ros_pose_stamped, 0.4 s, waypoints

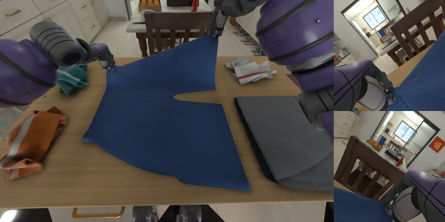R 692 -177 930, 27 0 -96, 96 2 27, 0, tips 14 48 120, 22 60 126, 3 60 125, -12 54 122. L 632 234 829, 26 1 -96, -96 -2 -26, 0, tips 18 -46 121, 22 -62 126, 4 -58 124, -12 -54 122. Base. Head 0 54. Camera 205 0 1118, 58 0 -81, 0 -100 0
right_pose: {position: {x: 0.6922, y: -0.1768, z: 0.9297}, orientation: {x: 0.694, y: 0.707, z: 0.096, w: 0.096}}
right_gripper: {position: 0.0000}
right_thumb: {thumb_x: 0.0140, thumb_y: 0.0485, thumb_z: 0.1203}
right_index: {index_x: 0.0218, index_y: 0.0600, index_z: 0.1257}
right_middle: {middle_x: 0.0029, middle_y: 0.0597, middle_z: 0.1250}
right_ring: {ring_x: -0.0122, ring_y: 0.0540, ring_z: 0.1217}
left_pose: {position: {x: 0.6324, y: 0.2337, z: 0.8293}, orientation: {x: -0.709, y: 0.692, z: -0.091, w: 0.096}}
left_gripper: {position: 0.0000}
left_thumb: {thumb_x: 0.0179, thumb_y: -0.0462, thumb_z: 0.1208}
left_index: {index_x: 0.0222, index_y: -0.0622, index_z: 0.1262}
left_middle: {middle_x: 0.0042, middle_y: -0.0578, middle_z: 0.1241}
left_ring: {ring_x: -0.0122, ring_y: -0.0536, ring_z: 0.1216}
base: {forward: 0.0000, left: 0.0000, turn_left: 0.000}
head: {pan: 0.000, tilt: 0.951}

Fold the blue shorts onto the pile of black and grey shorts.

right_pose: {position: {x: 0.6783, y: -0.1766, z: 0.9415}, orientation: {x: 0.692, y: 0.706, z: 0.105, w: 0.105}}
right_thumb: {thumb_x: 0.0202, thumb_y: 0.0783, thumb_z: 0.1011}
right_index: {index_x: 0.0199, index_y: 0.0347, index_z: 0.1141}
right_middle: {middle_x: 0.0042, middle_y: 0.0474, middle_z: 0.1189}
right_ring: {ring_x: -0.0121, ring_y: 0.0537, ring_z: 0.1216}
left_pose: {position: {x: 0.6305, y: 0.2342, z: 0.8336}, orientation: {x: -0.708, y: 0.690, z: -0.104, w: 0.108}}
left_thumb: {thumb_x: 0.0207, thumb_y: -0.0769, thumb_z: 0.1016}
left_index: {index_x: 0.0193, index_y: -0.0332, index_z: 0.1130}
left_middle: {middle_x: 0.0046, middle_y: -0.0479, middle_z: 0.1192}
left_ring: {ring_x: -0.0122, ring_y: -0.0535, ring_z: 0.1216}
base: {forward: -0.0001, left: 0.0000, turn_left: 0.000}
